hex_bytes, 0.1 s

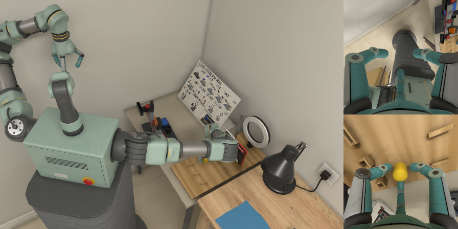R 269 1300 884, 0 100 0, -94 0 35, 47, tips 0 -31 147, 27 16 147, -27 16 146. L -406 768 965, 0 100 -1, 83 1 56, 59, tips 0 38 139, 32 -19 139, -32 -19 139. Base. Camera 1340, 4 73 68, 100 -6 0

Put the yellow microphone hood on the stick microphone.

800800800800800800BC080080080080080080080D800800800800800800800800953800800800800800800800800800800800800
